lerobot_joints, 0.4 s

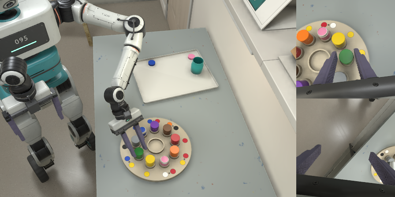R joints 115 25 -95 87 -68 97 -118, 466 -100 313, 0 0 -100, 0 100 0, 128. L joints 87 35 -108 91 -129 55 73, 632 177 72, 57 0 -82, -1 -100 0, 45. Torso joints 380. Camera 1108 -157 1123, -49 39 -78, 62 79 1
{"right_j1.pos": 115.1, "right_j2.pos": 25.1, "right_j3.pos": -94.6, "right_j4.pos": 87.0, "right_j5.pos": -67.6, "right_j6.pos": 97.2, "right_j7.pos": -117.5, "right_grip.pos": 100, "left_j1.pos": 87.0, "left_j2.pos": 35.2, "left_j3.pos": -107.8, "left_j4.pos": 91.4, "left_j5.pos": -128.7, "left_j6.pos": 55.4, "left_j7.pos": 73.4, "left_grip.pos": 35, "t1.pos": 380.4}

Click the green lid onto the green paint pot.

{"right_j1.pos": 115.1, "right_j2.pos": 25.1, "right_j3.pos": -94.6, "right_j4.pos": 87.0, "right_j5.pos": -67.6, "right_j6.pos": 97.2, "right_j7.pos": -117.5, "right_grip.pos": 100, "left_j1.pos": 87.9, "left_j2.pos": 35.4, "left_j3.pos": -107.2, "left_j4.pos": 91.5, "left_j5.pos": -127.5, "left_j6.pos": 56.1, "left_j7.pos": 72.4, "left_grip.pos": 35, "t1.pos": 380.4}
